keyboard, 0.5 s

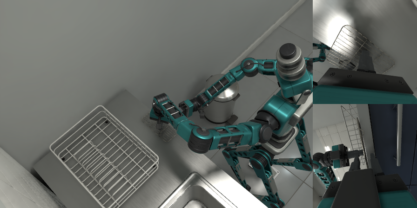R -19 1462 820, -82 -10 -56, -6 99 -8, 33. L -79 1441 763, -9 99 -9, -95 -6 30, 0. Camera 1462, -6 85 53, 100 7 0

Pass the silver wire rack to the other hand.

R> f1 w1 x32
